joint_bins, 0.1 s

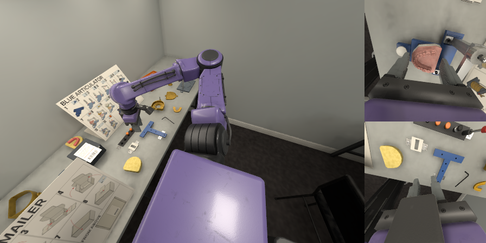R joints 153 75 24 125 -53 -94 46, 404 -329 180, 0 0 -100, 38 -92 0, 29. L joints 109 77 51 89 -61 -83 -60, 474 503 70, 0 0 -100, 100 -5 0, 73. Torso joints 816. Base. Head -70 52. Camera 77 -69 676, 21 -58 -79, -94 -34 0

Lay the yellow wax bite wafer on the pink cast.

123 154 140 126 125 102 148 78 135 134 131 137 129 116 127 198 128 128 128 128 128 128
